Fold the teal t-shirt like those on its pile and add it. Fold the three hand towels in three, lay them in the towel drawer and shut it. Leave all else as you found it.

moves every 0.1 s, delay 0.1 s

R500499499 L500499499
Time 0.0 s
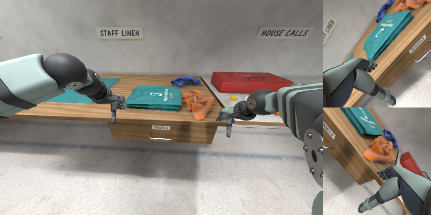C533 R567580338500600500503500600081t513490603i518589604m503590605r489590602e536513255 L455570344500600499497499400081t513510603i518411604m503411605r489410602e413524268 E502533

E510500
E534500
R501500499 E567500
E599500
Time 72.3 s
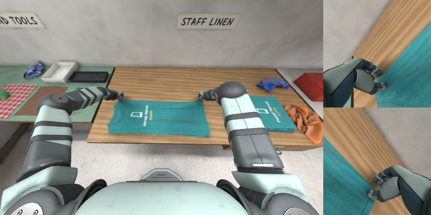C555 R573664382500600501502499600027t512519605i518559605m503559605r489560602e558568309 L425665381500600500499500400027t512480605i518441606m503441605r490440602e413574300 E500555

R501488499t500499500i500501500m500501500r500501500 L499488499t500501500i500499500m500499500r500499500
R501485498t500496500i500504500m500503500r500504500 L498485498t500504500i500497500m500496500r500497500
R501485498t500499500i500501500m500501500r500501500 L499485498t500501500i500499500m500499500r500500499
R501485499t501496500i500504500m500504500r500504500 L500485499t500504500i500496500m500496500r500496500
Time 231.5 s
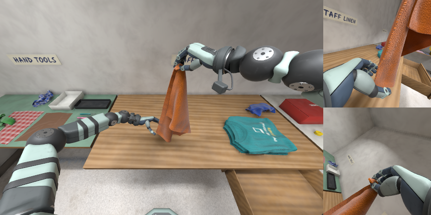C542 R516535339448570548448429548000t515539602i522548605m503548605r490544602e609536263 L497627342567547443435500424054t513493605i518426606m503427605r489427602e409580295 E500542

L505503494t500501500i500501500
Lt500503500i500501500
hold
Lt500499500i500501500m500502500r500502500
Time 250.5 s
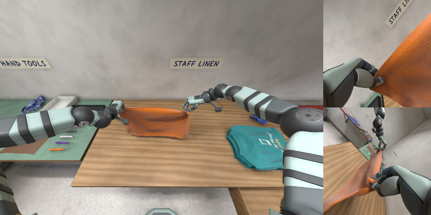C542 R539610364474596504405474514000t516539602i522548605m504548605r490544602e592554292 L445610364501588547498547412000t513467605i518455606m503457606r489462603e394552276 E500542

hold
hold
hold
hold
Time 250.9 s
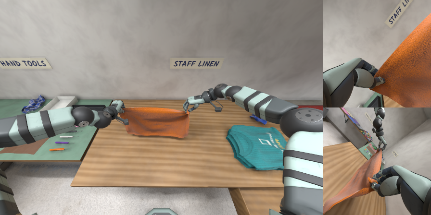C542 R539610364474596504405474514000t516539602i522548605m504548605r490544602e592554292 L445610364501588547498547412000t513467605i518455606m503457606r489462603e394552276 E500542

hold
hold
R501505497 L499505497
R501511495 L499512495
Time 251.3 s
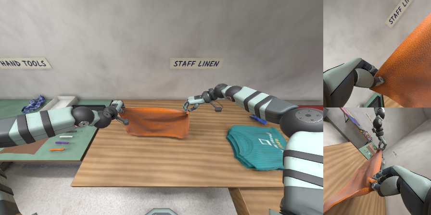C542 R539610364474596504405474514000t516539602i522548605m504548605r490544602e592554292 L445610364501588547498547412000t513467605i518455606m503457606r489462603e394552276 E500542

R501514494 L500515495
R501514494 L500515495
R501514495 L500514495
R501514494500500499500 L500515494
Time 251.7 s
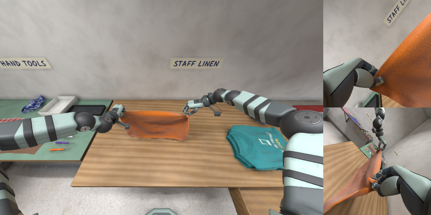C542 R539616362474596504405474514000t516539602i522548605m504548605r490544602e594556292 L445617362501588547498547412000t513467605i518455606m503457606r489462603e393554277 E500542

R501514490 L500515491500501500500
R501514486500500498500 L500515487498502500500e495510498
R501514484 L500515484e494511497
R500515483499500498500 L500515484498501501500
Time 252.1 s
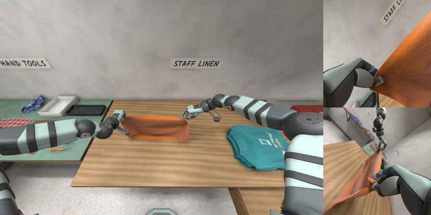C542 R539623358476597504404476515000t516539602i522548605m504548605r490544602e595557291 L445623358502589545496545411000t513467605i518455606m503457606r489462603e392558276 E500542

R500515484499500498500e505505498 L500515484497501501500
R501515485500500497500 L500515485498502500500
R501515485 L500516485498502500500
R501514484500499498500 L499515485498501500500
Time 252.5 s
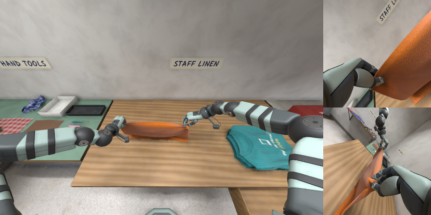C542 R539630352479598504403479515000t516539602i522548605m504548605r490544602e598558289 L445631352502591542494542410000t513467605i518455606m503457606r489462603e390561275 E500542

R501515484500499498500 L500515484498501500500
R501515484500500497500 L500515484498502500500
R501515484 L500515485497502500500
R501515484499500498500 L500515485497502500500
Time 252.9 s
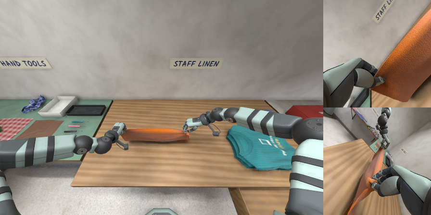C542 R540637345482598503403482515000t516539602i522548605m504548605r490544602e601559287 L446638345503592538492539408000t513467605i518455606m503457606r489462603e388565273 E500542

R501515485499500498500 L500516485498501501500
R500516484500500497500 L499516484498501501500
R501516484500500497500 L500515485498502500500
R501515485 L500515485498502500500i498521490
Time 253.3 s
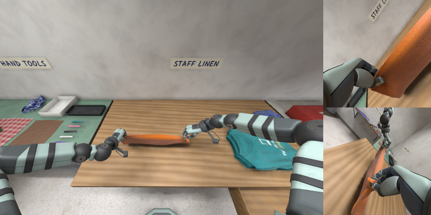C542 R539644340485599503402485515000t516539602i522548605m504548605r490544602e602560287 L446644340503593536490536407000t513467605i518455606m503457606r489462603e387567273 E500542

R501515485499500498500 L500515485498501500500
R501515484499500498500 L500515485498501500500
R501514485500501498500 L500515485498501500500e499512498
R501514485500501498500e503507499 L500515485498501501500e498513498
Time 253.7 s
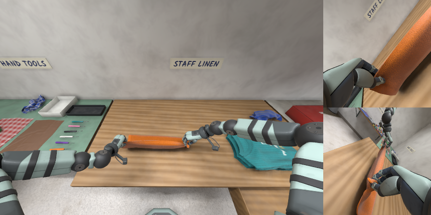C542 R540650334487599502402487515000t516539602i522548605m504548605r490544602e603561286 L446651334504594533489533406000t513467605i518455606m503457606r489462603e386571272 E500542

R501514484500501497500e503508499 L500514485498500501500e499511500
R501515485 L500514485498500500500e501509501
R501514485499500498500 L500514485498501500500
R501514485499500498500 L500515485
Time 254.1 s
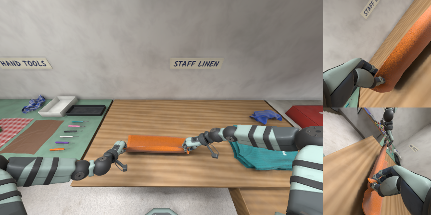C542 R540657328490600502402490516000t516539602i522548605m504548605r490544602e605564286 L446657328503595529488530405000t513468605i518455606m503457606r489462603e385576272 E500542

R500515485500501497500 L500515485498501500500
R500515485 L499515485
R501514485500501498500 L500514486498501501500
R501515485499501498500 L500515485498501501500
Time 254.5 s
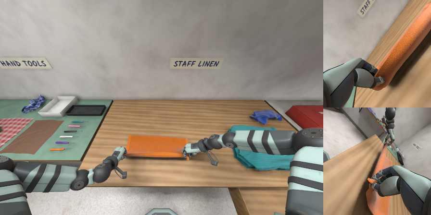C542 R540663322493600502402493517000t516539602i522548605m504549605r490544602e605566286 L446664321504596527487527405000t513468605i518455606m503457606r489462603e386580272 E500542

R501515484499500497500 L500515485
R501514485 L500515485498501500500
R501512486500501498500 L500512487
R501510488 L500509488499500500500
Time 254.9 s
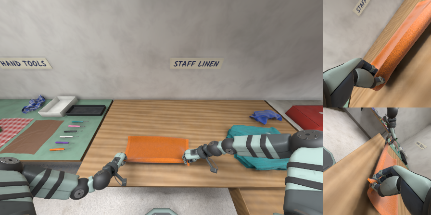C542 R540669316496600501402496518000t516539602i522548605m504549605r490544602e605569286 L446670316503597524486524404000t513468605i518455606m503457606r489462603e387585273 E500542

R501509489500501498500 L500508488
R501509489499501498500 L500509489499500501500
R501508489499501499500 L500509489
R501508489500502499500 L500509489499500500500
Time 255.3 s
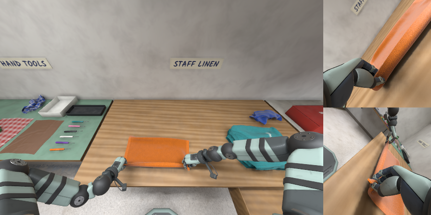C542 R540673311498600500402498520000t516539602i522548605m504549605r490544602e605571286 L446674311503597522486522404000t513468605i518455606m503457606r489462603e388589273 E500542

R501508489 L500508489499500500500
R501508490500501498500 L500507490499500500500
R501505493 L500505493
hold
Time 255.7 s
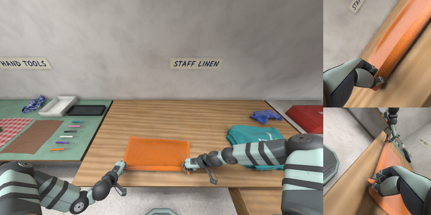C542 R540676308500600500402500521000t516539602i522548605m504549605r490544602e606573286 L446677307503598521486521403000t513468605i518455606m503457606r489462603e389593274 E500542

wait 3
L500499499
hold
R501501499t500514493i495488495m500493497 L500500498t502474488i498516493m501507496r500498500
R501501498t498502499i495494498m499497498r500504500 L500501497t501486495i499509497m500503498r500496500
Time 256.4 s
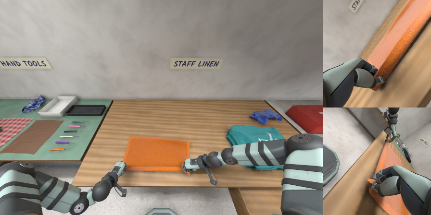C542 R540676307500600500402500521000t516539602i522548605m504549605r490544602e606574286 L446678307503598521486521403000t513468605i518455606m503457606r489462603e389594274 E500542

R501501498t497490502i496502500m499502500r500507500 L500501497t499499499i499499499m500497499r500491500
R502501497t498490503i497500500m500501500r500505500 L500501496t499498499i499502499m500500499r500495500
R501501498t498487502i498503500m501504500r500506500 L501500496t499500499i499497499m500498499r500494500
R500501498i499502500m501502500r500503500 L501500496t499499499i500501498m500500499r500498500
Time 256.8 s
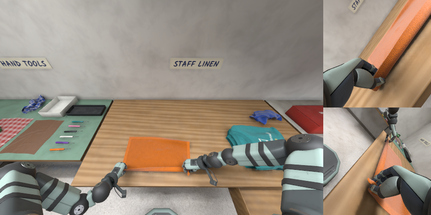C542 R541677307500600500402500521007t513532604i518551605m503551605r490549602e606574286 L446678306503598521486521403002t513468605i518453606m503454606r489455602e389595273 E500542

R500501497t499493500i499505500m500505500r500505500 L501500495500501500500t499502499i500498498m500496499r500496500
R501500496t500499500i499503500m500503500r500502500 L501500493t499501499i500500498m500498499r500498500
R502499495t500498500i499505500m500505500r500504500 L500500492499501500500t499505499i500496499m500495500r500496500
R502499495t501500500i500503500 L500499491t500503500i500497501m500498501
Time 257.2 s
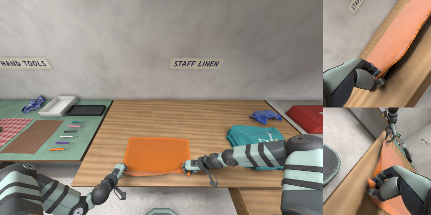C542 R541677305500600500402500522020t512523604i517555605m503555605r490554602e606574285 L447679304503598520485520403006t513470604i517452604m503451605r489451602e389596273 E500542

R501499495t500496500i500506499m500507499r500505500 L500499492t500506501i500494502m500495501r500494500
R501499495t500498500i500503500m500504500r500502500 L501500492499501500500t500503501i500497501m500497500r500496500
R502499495t500495500i500506499m500506500r500504500 L501500492t500506500i500495500m500494500r500494500
R502500495t500497500 L500499492t500501500i500499500m500499500r500499500
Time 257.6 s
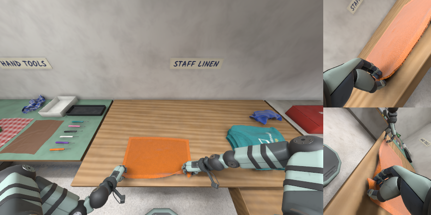C542 R542677304500600500402500522027t512521604i517561605m503561605r490558602e607574285 L447679301503598519484519403016t512475605i518446605m503447605r489446602e389596272 E500542

R501500495t500494500i500506500m501507500r500506500 L500499492499501501500t500503500i500497500m500497500r500497500
R501499495t500497500m501504500r500503500 L501500492t500501500i500499500m500499500r500499500
R502499495t500495500i500506500m501506500r500505500 L501500492t500505500i500495500m500496500r500495500
R502499495i500503500m500503500 L501499492499501500500t500501500i500499500m500499500r500499500
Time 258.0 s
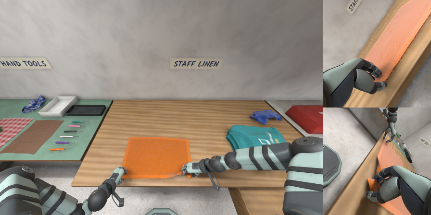C542 R542677302500600500402500522039t512516604i517567605m504567605r490563602e608574284 L447679298502598518483518403021t512478604i518444605m503443605r489443602e388597271 E500542

R502493497t500494500i500505500m500506500r500506500e504498495 L499493495498505500500t500504500i500497500m500497500r500497500
R501486499t501497500i500503500m500503500r500503500e506493493 L498486498497508501500t500501500i500499500m500499500r500499500e486471490
R501483499t501494500i500505500m500505499r500505500 L498482499497509501500t500504500i500496500m500496500r500496500e483465486
R501483498t500497500i500502500m500502500r500503500 L498482498496510501500t501501500i500499500m500499500r500499500e487463488
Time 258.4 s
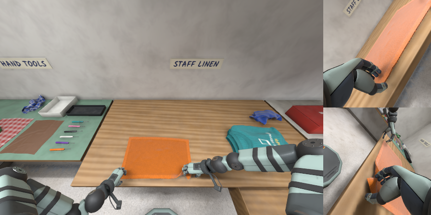C542 R543675301500600500402500522049t512511604i518572605m503573605r490568602e610573281 L446676296503599515476515404028t512481604i518441605m503441605r489440602e385592268 E500542

R501482499t500494500i500505500m500505500r500505500 L498482499496510501500t501504500i500496500m500496500r500496500
R502482500t500497500i500502500m500502500r500503500 L498483500496510501500t500501500i500499500m500499500r500499500
R504484501500499500500t500496500i500503500m500503500r500503500 L495484503497511501500t500504500i500496500m500496500r500496500
R507484502i500502500r500502500 L491483507498512502500t500501500i500499500m500499500r500499500
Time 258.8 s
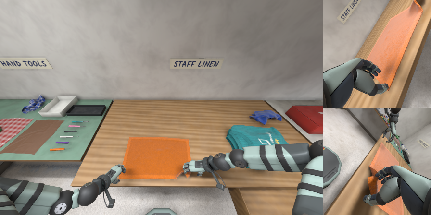C542 R544666301500600500402500521059t513506605i518577605m503577605r490573602e613567277 L445668296503600508460509409034t513484604i518437605m503437605r489437603e380574261 E500542

R509485502500498500500i500501500r500502500 L489483509498512502500t500504500i500496500m500496500r500496500
R510485502 L489483510498512502500t500501500i500499500m500499500r500499500
R510485503500498500500t500499500m501499500r500501500 L489483510498511502500t500504500i500496500m500496500r500496500
R509484503500498500500r500501500 L489482510498511502500t500501500i500499500m500499500r500499500
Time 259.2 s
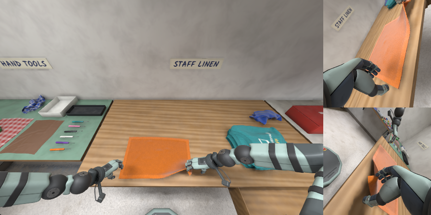C542 R547661302500600500402500519062t513504605i518578605m503578605r490575602e615563274 L441662300503600505446506416040t512486604i518434605m503434605r489434602e380564259 E500542

R509485503500498500500t500499500i500499500 L488483510498512501500t500504500i500497500m500496500r500496500
R509485503500498500500t500499500m500499500r500501500 L489483510498512501500t500501500i500499500m500499500r500499500
R510484503500498500500 L489483510498512502500t500504500i500496500m500497500r500496500
R509485502 L490483509499511502500t500507500i500494500m500494500r500494500
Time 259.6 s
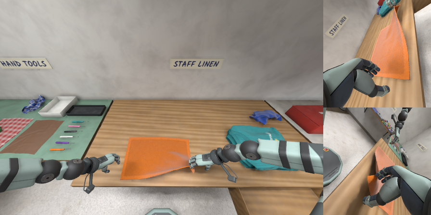C542 R551654304500600500401500516062t513503605i518577605m504578605r490576602e617560269 L436655304501600502433502426045t512489604i518432605m503431605r489431603e383551259 E500542

R506491501500499500500i500499500m499499500 L493489505499507501500t500508500i500492500m500492500r500493500
Li500495500
R500499499
hold
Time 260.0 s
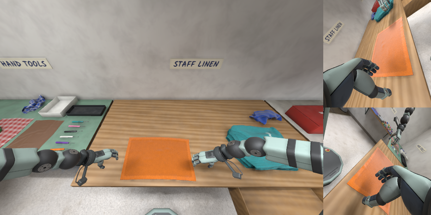C542 R553650305500600500401500515062t513503605i518577605m503577605r490577602e618558267 L433650307500600500425500434059t512496605i518424605m503424606r489424603e386546259 E500542

hold
E501514
E501535
E500552
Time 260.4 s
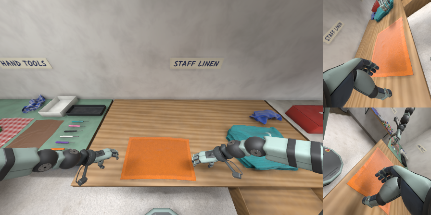C544 R553650305500600500401500515061t513503605i518577605m503577605r490577602e618557267 L433650307500600500425500434061t512497604i518424605m503423605r489424603e386545260 E500544

E500550
hold
hold
hold
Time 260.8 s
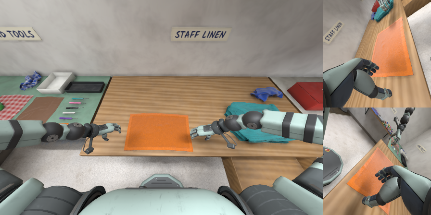C554 R553646307500600500401500515061t513503605i518577605m503577605r490577602e618554269 L433646310500600500425500434061t512497604i518424605m503423605r489424603e386541263 E500554

hold
hold
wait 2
R494501499500499500500 L511500508500503500500
R488503499500498500500 L523501516500507500500
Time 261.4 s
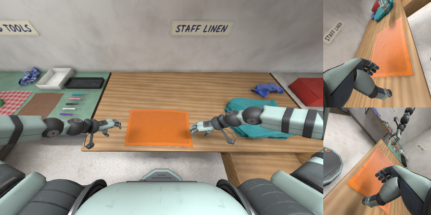C555 R553646308500600500401500515061t513503605i518577605m503577605r490577602e617553270 L434646311500600500425500434061t512497604i518424605m503423605r489424603e387541265 E500555

R486505499500498500500 L528502520500508500500
R487506499500498500500 L529502520500508500500
R486505498500498500500 L529502518500508500500
R486504497500498500500 L528502517501508500500
